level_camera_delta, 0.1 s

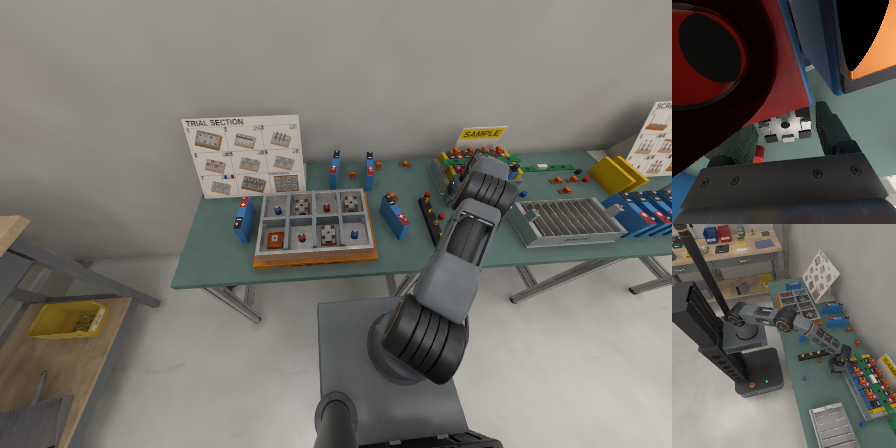R 482 683 588, 1 100 1, 99 -1 -12, 70. Base. Head -5 56. Camera 718, 0 83 56, 100 0 0

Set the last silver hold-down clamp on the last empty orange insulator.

R500508500 E500500
